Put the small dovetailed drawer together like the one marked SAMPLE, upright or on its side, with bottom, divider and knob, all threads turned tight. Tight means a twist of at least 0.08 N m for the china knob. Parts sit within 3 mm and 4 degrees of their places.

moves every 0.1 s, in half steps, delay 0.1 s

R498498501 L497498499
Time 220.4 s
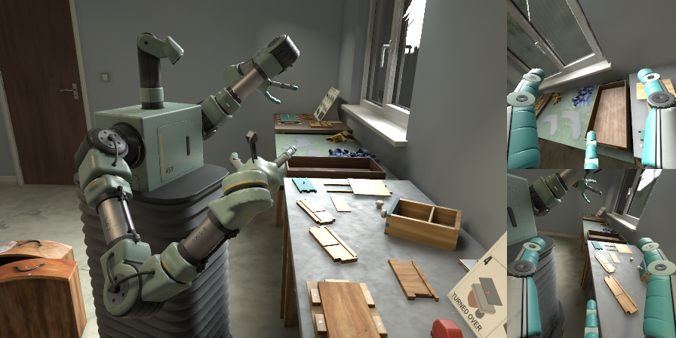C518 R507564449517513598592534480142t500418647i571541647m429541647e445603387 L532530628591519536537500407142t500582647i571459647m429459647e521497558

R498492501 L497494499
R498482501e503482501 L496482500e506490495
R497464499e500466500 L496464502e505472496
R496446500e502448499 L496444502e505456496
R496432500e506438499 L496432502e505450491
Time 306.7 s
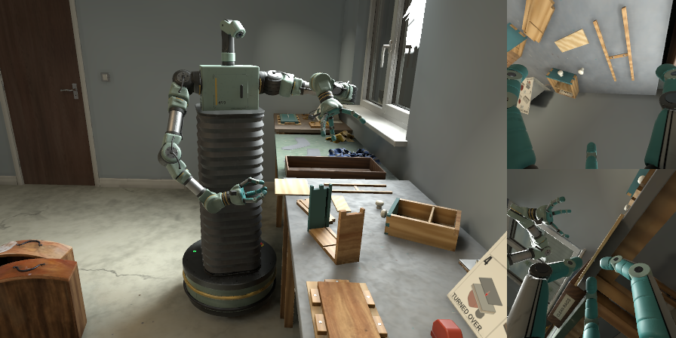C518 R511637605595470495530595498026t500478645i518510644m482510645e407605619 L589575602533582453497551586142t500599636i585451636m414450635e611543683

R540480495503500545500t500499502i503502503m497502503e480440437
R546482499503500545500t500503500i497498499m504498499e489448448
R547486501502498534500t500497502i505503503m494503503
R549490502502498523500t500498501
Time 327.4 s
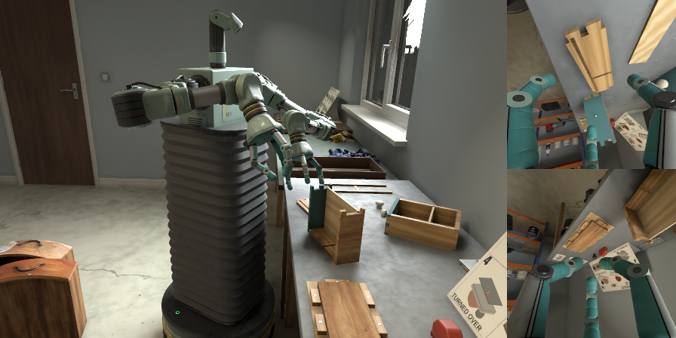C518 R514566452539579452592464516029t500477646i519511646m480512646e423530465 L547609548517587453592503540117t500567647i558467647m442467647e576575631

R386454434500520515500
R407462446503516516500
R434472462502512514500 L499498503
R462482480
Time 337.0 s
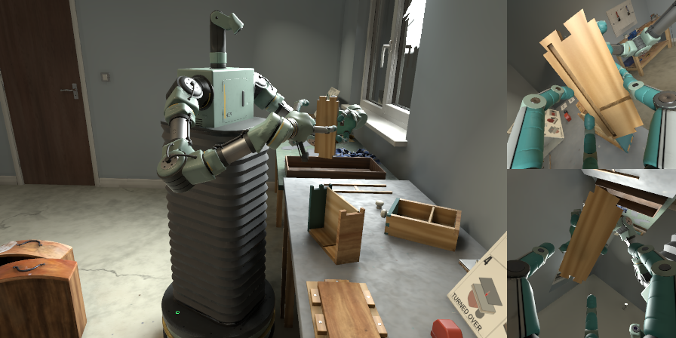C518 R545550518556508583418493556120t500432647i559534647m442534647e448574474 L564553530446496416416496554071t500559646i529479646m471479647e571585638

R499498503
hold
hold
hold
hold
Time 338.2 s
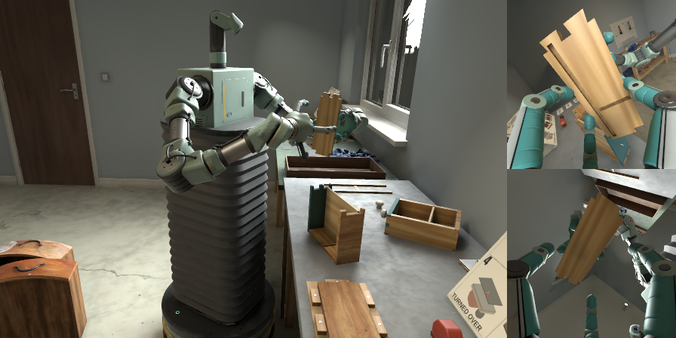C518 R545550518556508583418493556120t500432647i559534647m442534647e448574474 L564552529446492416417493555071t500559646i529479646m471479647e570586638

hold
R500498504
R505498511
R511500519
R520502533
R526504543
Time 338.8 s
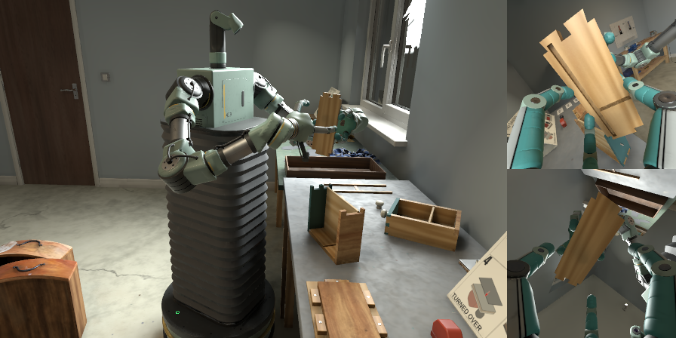C518 R546550519556508583418493556120t500432647i559534647m442534647e449575475 L564552529446492416417493555071t500559646i529479646m471479647e570586638

R532504549
R531502548
R526502543e533506509
R521500536
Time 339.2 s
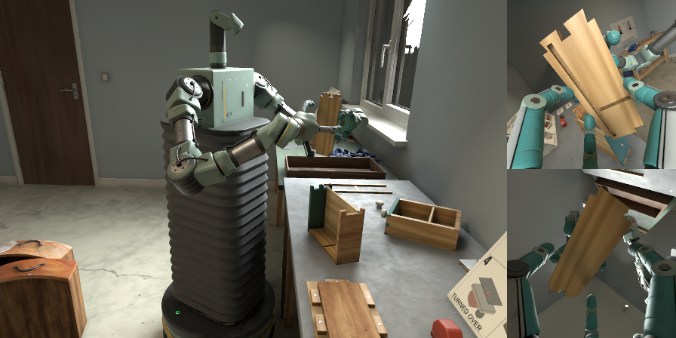C518 R552551527556508583418493556120t500432647i559534647m442534647e455577477 L564552529446492416417493555071t500559646i529479646m471479647e570586638

R514500526
R509500520
R505498511
hold
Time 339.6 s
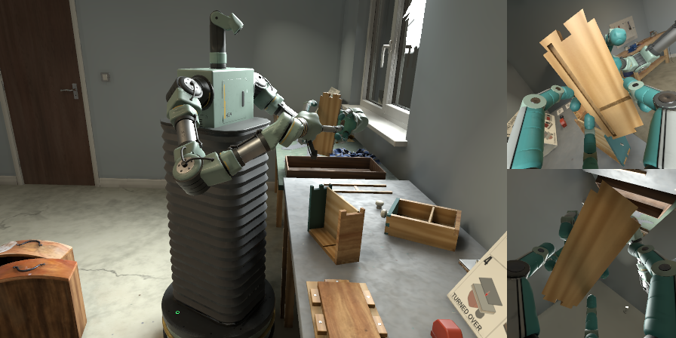C518 R554552531556508583418493556120t500432647i559534647m442534647e457577478 L564552529446492416417493555071t500559646i529479646m471479647e570586638

hold
hold
Rt500511500i492495500m508495500
Rt500512500i483490501m517490501
Rt500511500i483490501m517490501
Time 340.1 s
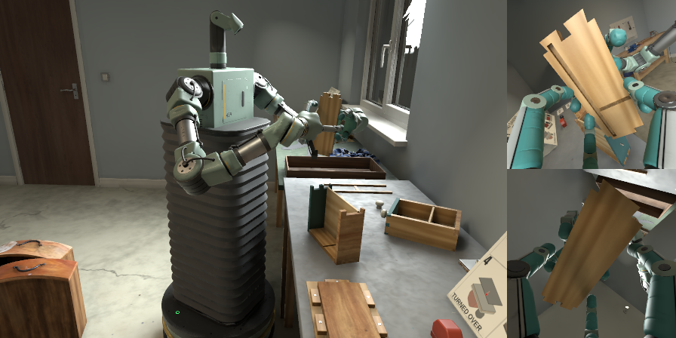C518 R554552531556508583418493556105t500440647i552530647m448530647e458577478 L564552529446492416417493555071t500559646i529479646m471479647e570586638

Rt500507499i484491500m517490500
Rt500510499i485492500m515491500
Rt500511499i485490498m516490498
Rt500515498i486488497m515488497
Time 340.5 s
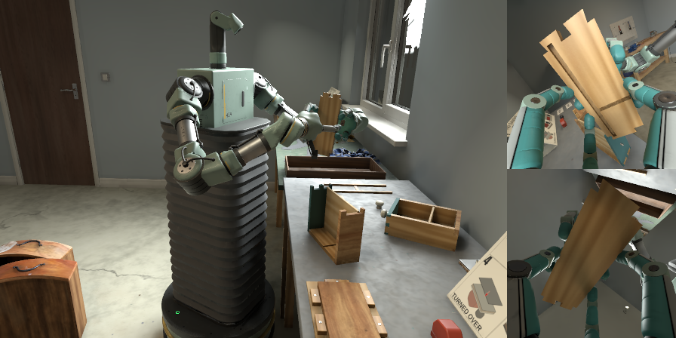C518 R554552531556508583418493556082t500443646i538525648m463524648e458577478 L564552529446492416417493555071t500559646i529479646m471479647e570586638

Rt500520497i487485496m513485496
Rt500523498i489482496m511482496
Rt500525498i491480496m509479495
Ri492480496
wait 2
Lt500498501i496506499m505507499
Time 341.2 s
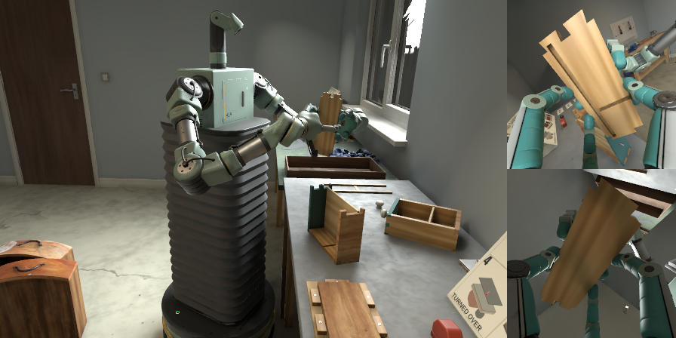C518 R554552531556508583418493556074t500442646i532522647m469521647e458577478 L564552529446492416417493555071t500560646i528478646m471479647e570586638

Lt500501500i499500500m500501500
Lt500501500i501499500m499499500
Lt500501500i503499500m497499500
Lt500503500i504499500m496499500
Lt500507500i513496500m488496500
Lt500514500i528489499m473489499
Lt500513501i535485497m465486497
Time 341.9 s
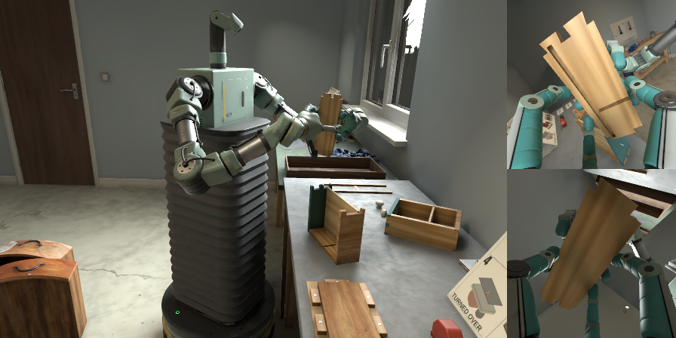C518 R554552531556508583418493556074t500441646i532521647m469521647e458577478 L564552529446492416417493555086t500565646i535474647m464474647e570586638

Lt500508501i523491499m476491498
Lt500501500i508498499m492497499
Lt500496500i498502501m502502501
Lt500493500i496503501m504502501
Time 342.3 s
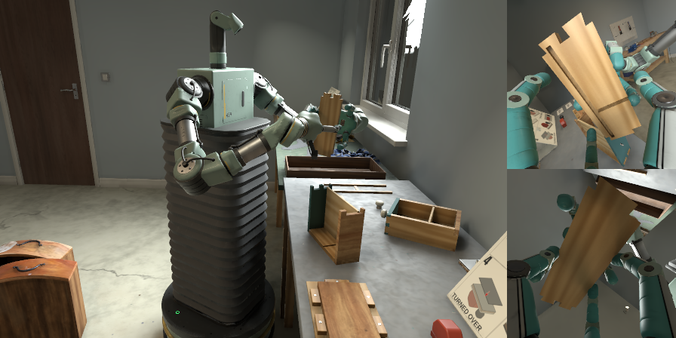C518 R554552531556508582418493556074t500441646i533521647m469521647e458577478 L564552529446492416417493555131t500576647i563463646m437464646e570586638

Lt500494500
hold
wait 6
L500498504
L502498508
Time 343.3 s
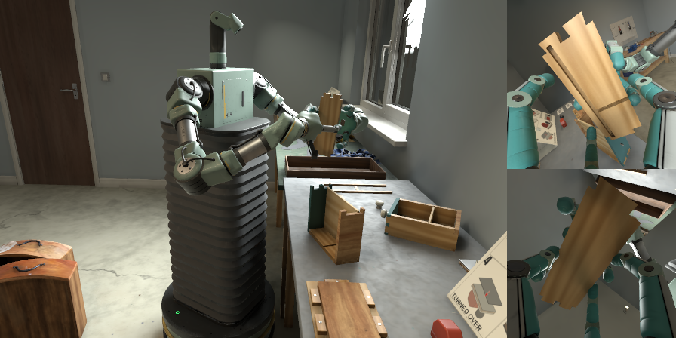C518 R554552531556508583418493556074t500441646i533521647m469521647e458577478 L564552529446492416417493555120t500568647i559466647m441466646e570586638

R496496500 L509500520
R491496495 L521504536503500501500
R486496484496502500500 L526522547509498505500
R480498472487502501500 L524544546519492509500
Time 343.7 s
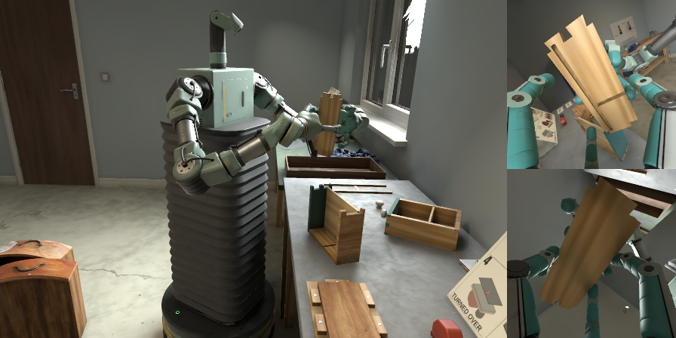C518 R553552530556509582418493557074t500441646i533521647m469521647e457577477 L567553534446493416417491554120t500568647i559466647m441466646e570586642

R482500460470506501500 L510576531534486515500
R485506454450510501500 L492606506549478521500
R492512453430512501500 L479622488556474525500
R495518452417512505500 L472626478556470527500
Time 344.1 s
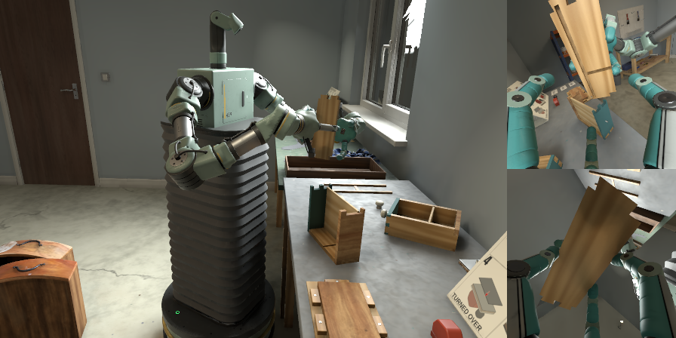C518 R551554523559528576420506560074t500441646i533521647m469521647e453569472 L567569536455508411414471541120t500568647i559466647m441466646e570586651

R501522449409510509500 L473610479548472524500
R504524446409506513500 L478584486537478518500
R505528443409500518500 L486552493523484511500
R506530438412496523500
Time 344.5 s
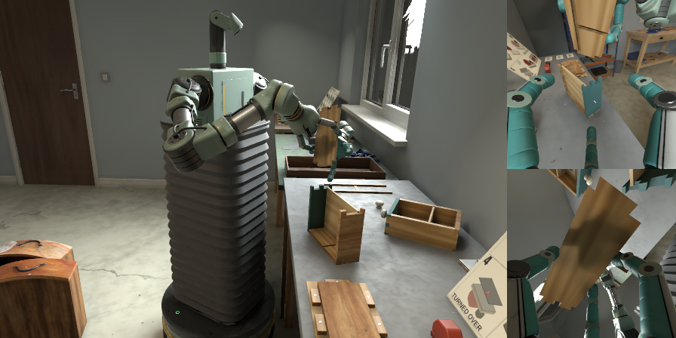C518 R552559513559564550421532553074t500441646i533521647m469521647e457554468 L564586533465524409414453520120t500568647i559466647m441466646e571585654

R507534433414488529500
R509536428417478536500 L498500501
R510540421425466543500
R512544415433454551500
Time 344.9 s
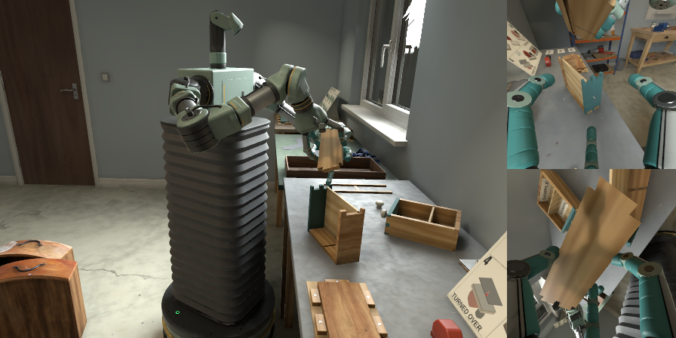C518 R553566502545587522413537531074t500441646i533521647m469521647e464544468 L564587532467525409414452518120t500568647i559466647m441466646e571585654

R511548414445444554500
R510552416461436553500
R507556429475440547500
R503560450487452534500
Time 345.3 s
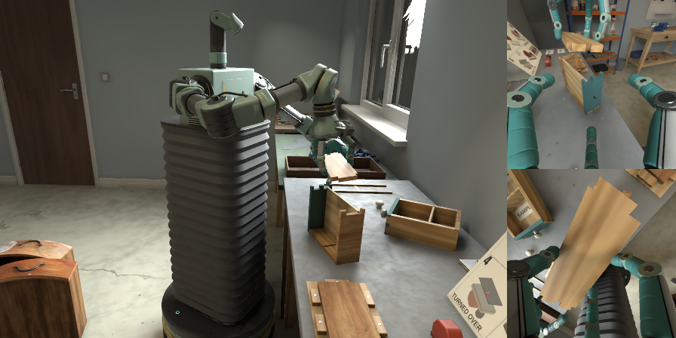C518 R554575487513599503401513493074t500441646i532521647m469521647e478536472 L564587532467525409414452518120t500568647i559466647m441466646e571585654

R500556471495468522500
R498546486 L496496502
R497528495
R497512499
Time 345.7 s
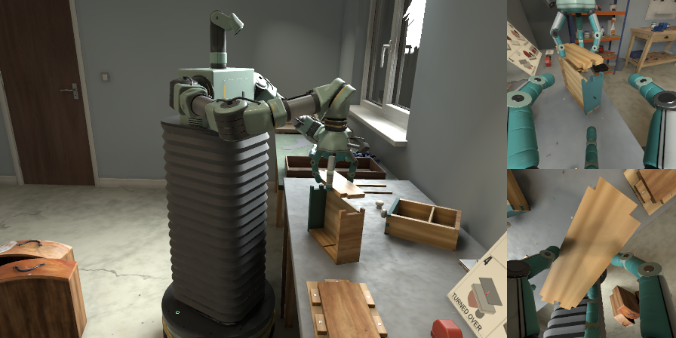C518 R555585482500600500403500475074t500441646i532521647m469521647e485540477 L564587532467525409414452518120t500568647i559466647m441466646e571585654

hold
hold
hold
R497504503499500498500
R496512502
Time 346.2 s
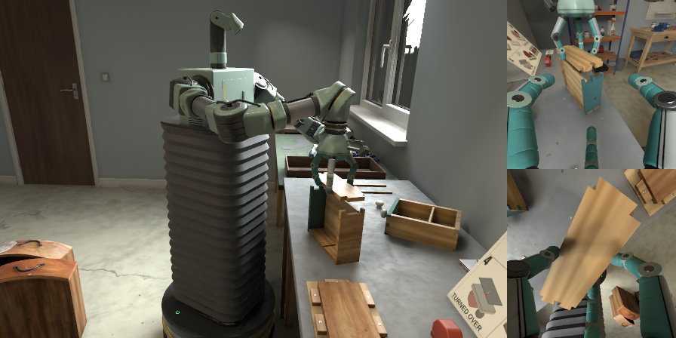C518 R555585482500600500403500475074t500441646i532521647m469521647e485540477 L564587532467525409414452518120t500568647i559466647m441466646e571585654

R496522502498500496500
R496526500
R496524500
R496514502
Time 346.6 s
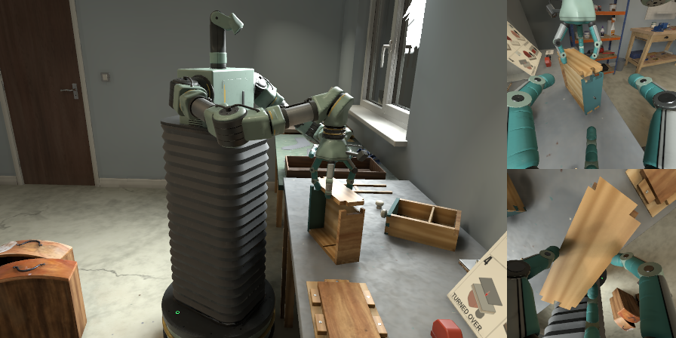C518 R554590482501600500403501475074t500441646i532521647m469521647e484544476 L564587532467525409414452518120t500568647i559466647m441466646e571585654

R498506501
hold
hold
hold
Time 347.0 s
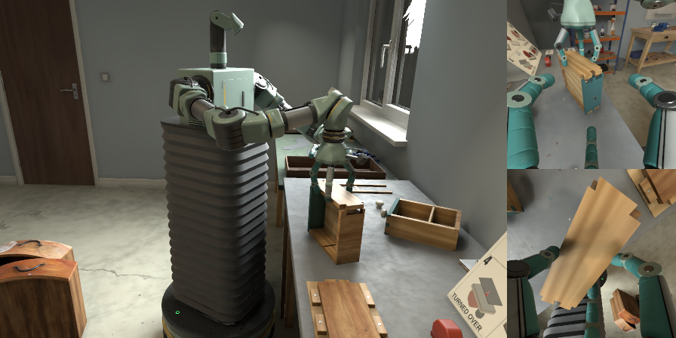C518 R554591481501600500403501475074t500441646i532521647m469521647e484545477 L564587532467525409414452518120t500568647i559466647m441466646e571585654

hold
R497500503
R496502502500498500500
R496506502
R496508502
R498510501
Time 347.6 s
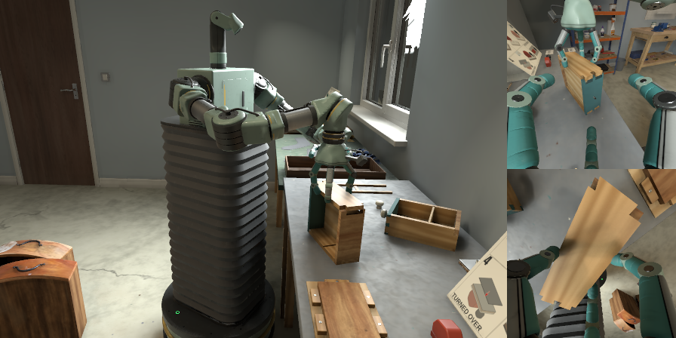C518 R554592482501600500403501474074t500441646i532521647m469521647e484546477 L564587532467525409414452518120t500568647i559466647m441466646e571585654

R498512501
R498514501
R499510503
R497506503
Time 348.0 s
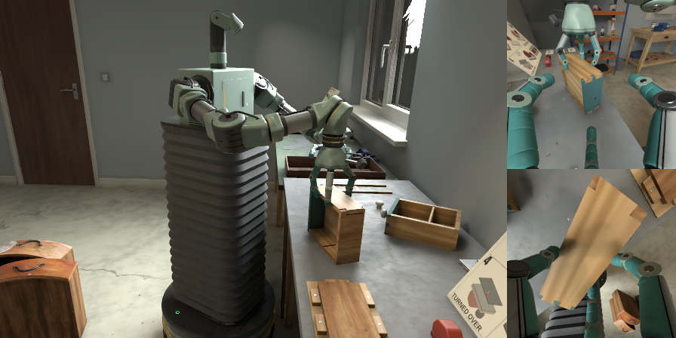C518 R554595481501600500403501474074t500441646i532521647m469521647e484547477 L564587532467525409414452518120t500568647i559466647m441466646e571585654

hold
hold
hold
Rt500504501i492488497m508487497 L493502503499506489500t500499500i497502500m503502500
Rt500502500i497495499m503495499 L484510508500514476500t500490500i490506500m511506500
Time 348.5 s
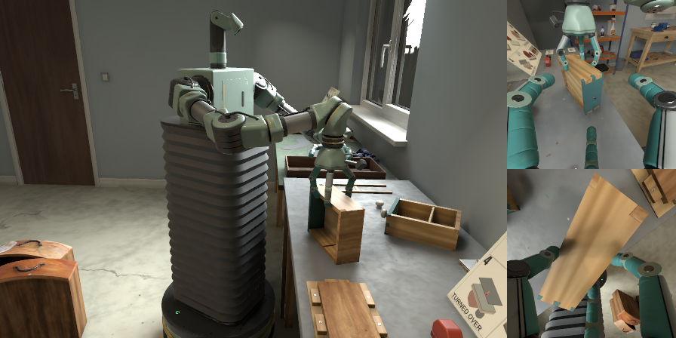C518 R554595482501600500403501474073t500441646i532521647m470520647e484548477 L564587532467525409414452518120t500568647i559466647m441466646e571585654

Rt500500499i501500500m499500500 L469520514499526450500t500490500i490506500m511506500
Rt500501500i504503501m496503501 L459532521498538428500t500490500i491505500m510505500
Rt500500501i505503500m495503500 L454540530496550409500t500494500m505503500
Rt500498500i505502500m495502500 L454548534496558401500t500496500
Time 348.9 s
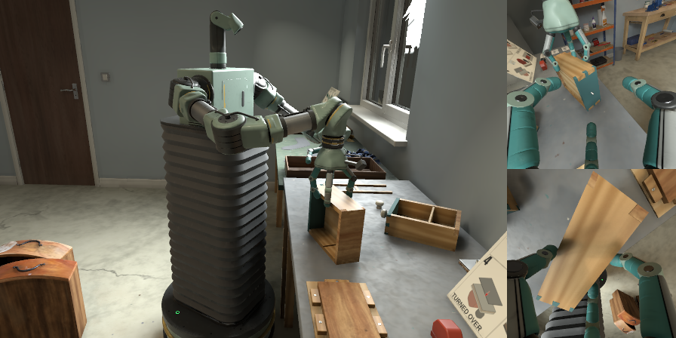C518 R554595482501600500403501474077t500437645i533522647m469521647e484548477 L559591535462535415408478532097t500557647i549472647m452472646e572583654

Rt500491500i518509499m481509499 L459548541494564397500t500500501i490506500m510506500
Rt500488500i525512499m474513499 L466550542494566397500t500503500i499500500m501500500e509486491
R498496501t500490501i520510500m478510500 L476548544493570400500t500499500i495503500m504502500e509486491
Rt500497501 L486546546494572401500i504498500m496498500e511484491
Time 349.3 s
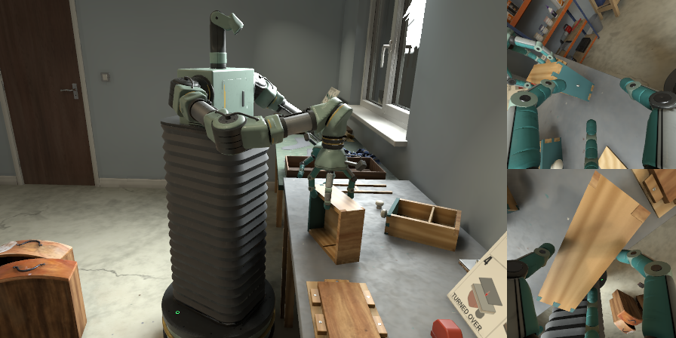C518 R554596482501600500403501474111t500427646i551531647m450531647e484548477 L553600541461557427428530562088t500557647i543475647m457475647e574581653

R498492501t500504501 L495542546497576402500
R498482501t500507500i501500500 L502538547498578404500
R496460500497500499500t500507500 L510534546500580405500m498499500
R488440497494500496500 L517530547501580407500
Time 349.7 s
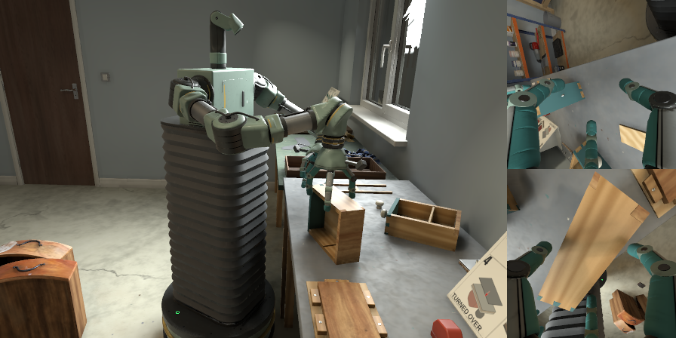C518 R554595482501600500403501474120t500429647i558534647m442534647e484548477 L552608548468573440477555580091t500555647i546474647m454474647e575578652

R466430485484502485500 L524524546504582408500
R441432468472504473500 L530518546507584411500
R408448448462508460500 L534510541510586412500
R383464433454510453500 L538504540513586415500e511474491
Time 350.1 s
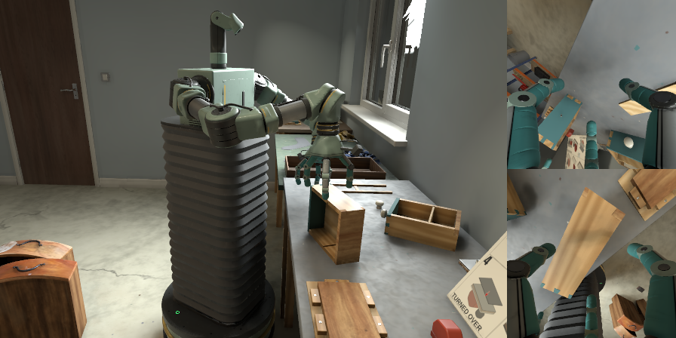C518 R549584478511599489404508475117t500433647i558533647m442534647e472542470 L557613557488588454551545573092t500554647i547473647m454473647e579572652

R367476422452514454500 L544496537518586415500
R363480418457516458500 L547490536521584416500
R363482418464518466500 L550484532522580419500
R362482416470520474500 L547480531523574426500
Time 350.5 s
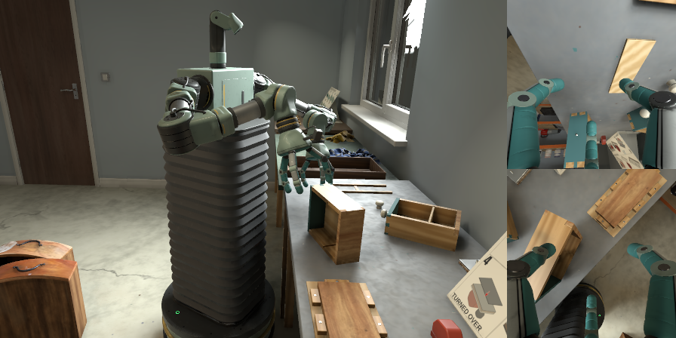C518 R532580465531589466406525478117t500433647i558533647m442534647e448546465 L564613562509592462589509545092t500554647i547473647m454473647e580568651

R364480415480520485500 L540480524521558440500
R366480414486522493500 L528484518516542458500
R371480416493522503500 L516490510511524475500
R380480421499522512500
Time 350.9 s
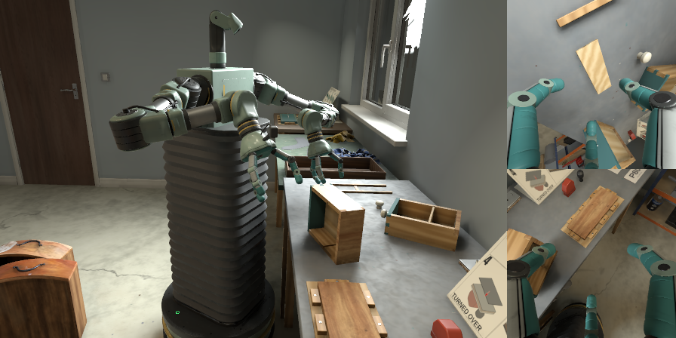C518 R507577448536579450407533486117t500433647i558533647m442534647e415541467 L572611567531589466595470507092t500554647i547473647m454473647e582564651

R405484438504518514500
R432488457506514513500
R461492478
R482494490
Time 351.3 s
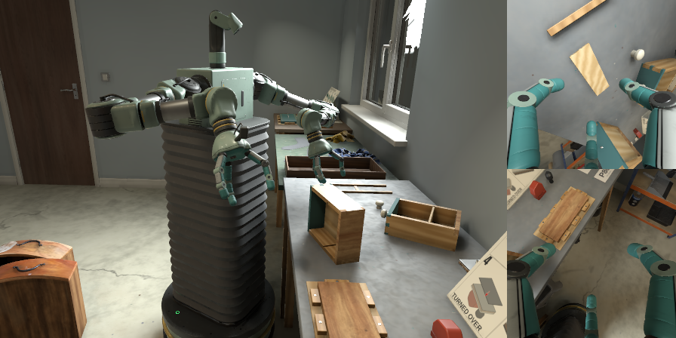C518 R492575438526581448404528495117t500433647i558533647m442534647e407537469 L572610567533588466594466503092t500554647i547473647m454473647e582563650

hold
hold
hold
L502504499504500505500
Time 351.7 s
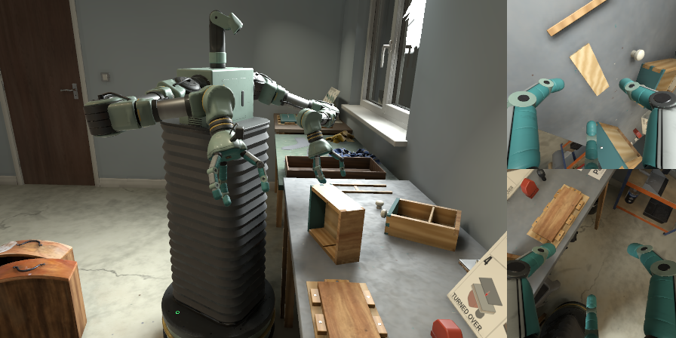C518 R490575437524582448404526497117t500433647i558533647m442534647e406536469 L572610567533588467594467504092t500554647i547473647m454473647e582563650

L507512492509500511500
L520526482521500521500
L529540471532500531500
L536552464540500539500
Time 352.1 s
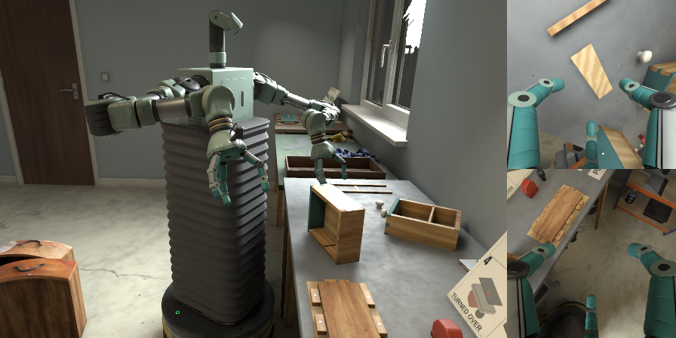C518 R490575437524582448404526497117t500433647i558533647m442534647e406537469 L574613565526593473596473501092t500554647i547473647m454473647e583563648

R499496503 L536558464543500542500
L530558469536500534500
L521554479525500526500
L511548491514500516500
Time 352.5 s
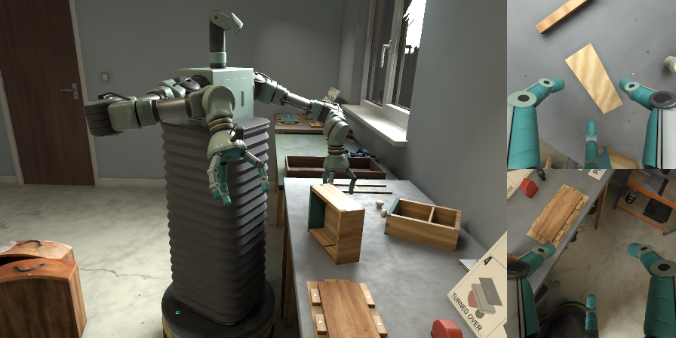C518 R490575437524582448403526497117t500433647i558533647m442534647e406536469 L579623560505600495600495498092t500554647i547473647m454473647e582561635

L504540498e484532479
L501528502
L501520502
hold
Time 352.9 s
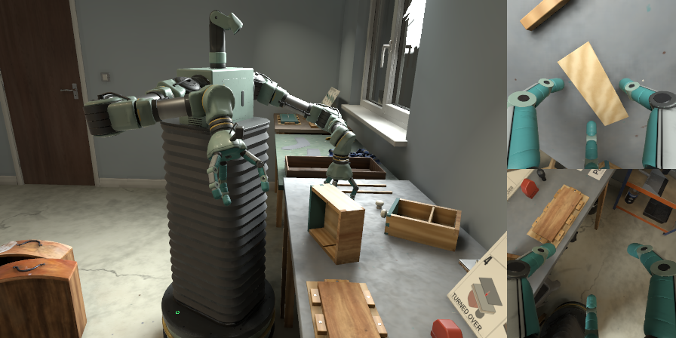C518 R490575437524582448404526497117t500433647i558533647m442534647e406536469 L580630559499600499600501498092t500554647i547473647m454473647e580565630

hold
hold
hold
Lt500492500i492504500m507504500
Lt500488500i489506500m510506500
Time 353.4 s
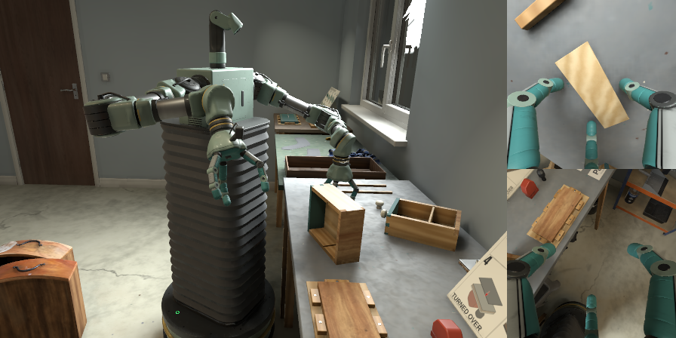C518 R490575437524582448404526497117t500433647i558533647m442534647e406536469 L580631559500600499600500498092t500554647i547473647m454473647e580566630

Lt500488500m510506500
Lt500499500i498501500m502501500
Lt500496499i494503499m505503499
Lt500496499i494503499m505503499
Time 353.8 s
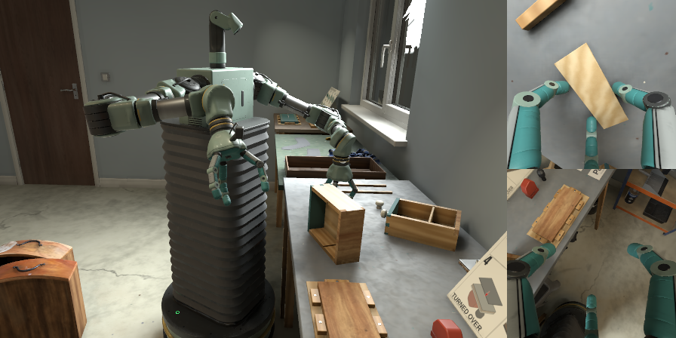C518 R490575437524582448404526497117t500433647i558533647m442534647e406536469 L580631559500600499600500498073t500544647i540477646m462478647e580566630

L496500502499498498500
L491498500m504502500
L480498496500494500500t500496500i497502500m503502500
L468498488500492500500m503502500
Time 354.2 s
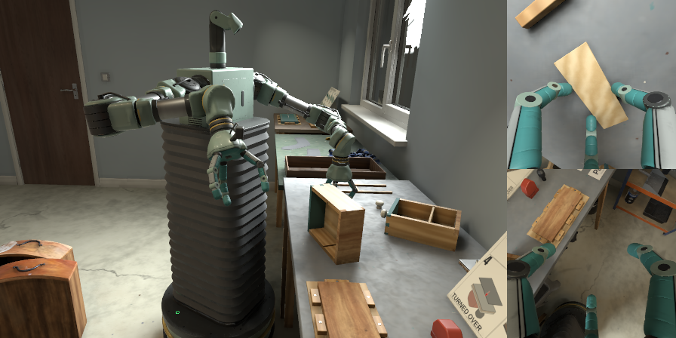C518 R490575437524582448404526497117t500433647i558533647m442534647e406536469 L580631559500600499600500499065t500542646i535480646m467480646e580566630

L456500481500486500500
L444500475500484500500
L436500472500482500500t500497499i500501500m500502500
L431500470500480500500m499501500
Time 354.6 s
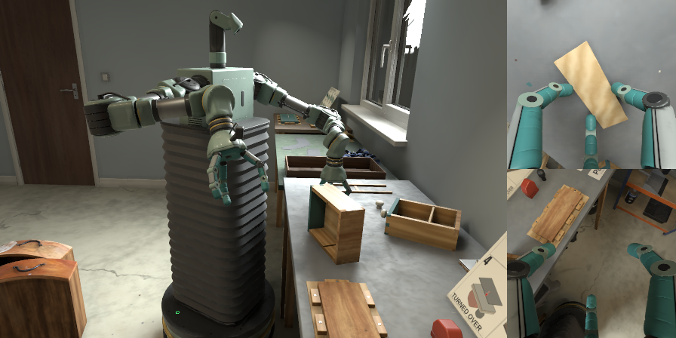C518 R490575437524582448404526497117t500433647i558533647m442534647e406536469 L573631555500600500600500506063t500542647i533480646m468480646e579566626

L430500468500480500500t500498499i501500500
L430500468500480500500t500498500
L430500468500480500500t500497500
L430502468500480500500t500496500i499501500m501501500
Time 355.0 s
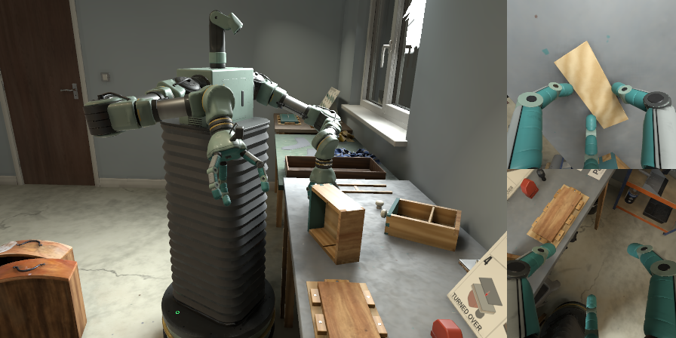C518 R490575437524582448404526497117t500433647i558533647m442534647e406536469 L560631549501600500598499519064t500542647i534480646m468481646e576566617

L429502469500480500500i498501500m502502500
L429502471500480500500t500495499
L429502471500480500500t500496499i499501500m501501500
L430502468498480501500i501500501m499500501
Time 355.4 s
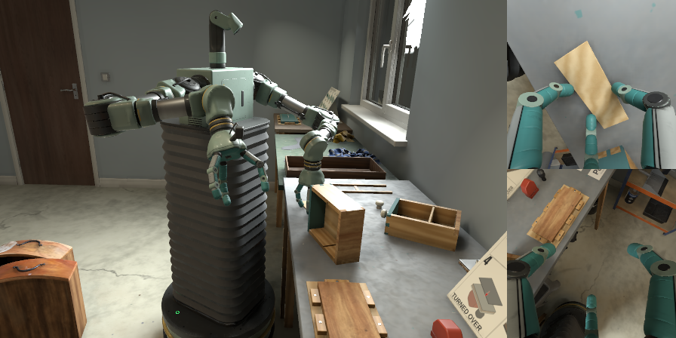C518 R490575437524582448404526497117t500433647i558533647m442534647e406536469 L550631543501600500596499530062t500542646i533481645m469481646e573566609

L430502468498480501500t500497500
L430502468498480501500i502499501m498500501
L434502471500480500500t500497500
L439502473500482500500t500497500
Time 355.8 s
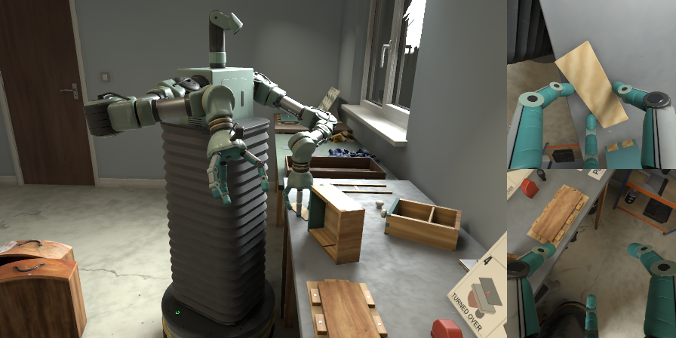C518 R490575437524582448404526497117t500433647i558533647m442534647e406536469 L540631538501600499592499539063t500543647i533481646m468481646e570566603

L449502480500484500500m498499500
L463502486
L477502493
L488502497501496502500m499500500e490510493
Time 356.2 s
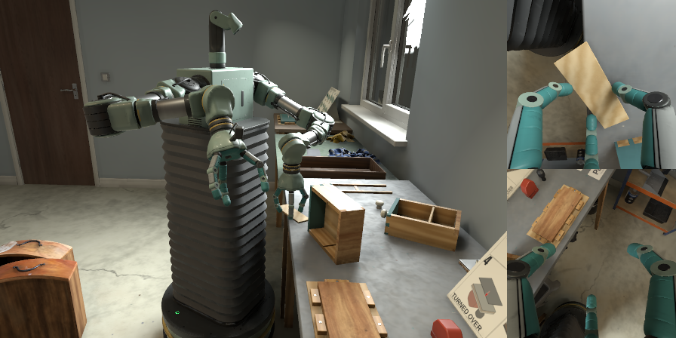C518 R490575437524582448404526497117t500433647i558533647m442534647e406536469 L532631535501600500589499546064t500543647i535480646m467481646e566566597

Lt500496499i499501500m500501500e492512497
Lm501501500
Lt500495499
hold
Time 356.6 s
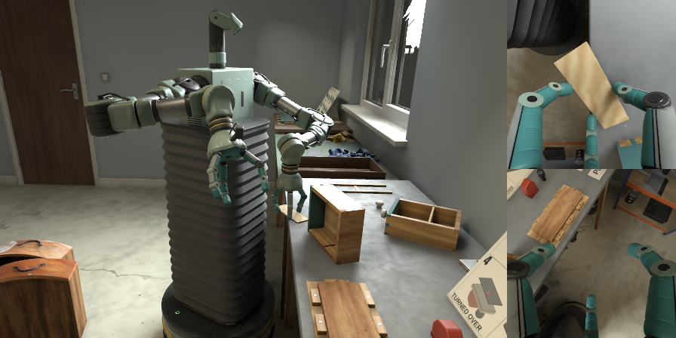C518 R490575437524582448404526497117t500433647i558533647m442534647e406537469 L531631534501600500588499547064t500542646i534480646m468481646e564567596

L499498503500500500500i499501500
hold
hold
hold
L499498503
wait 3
R499494503t500499500
R499482503t500507500i493496500m507496500 Lt500498500i500501500m499500500
R499462503t500511500i491494500m509494500 Lt500502500i504499500m495498501
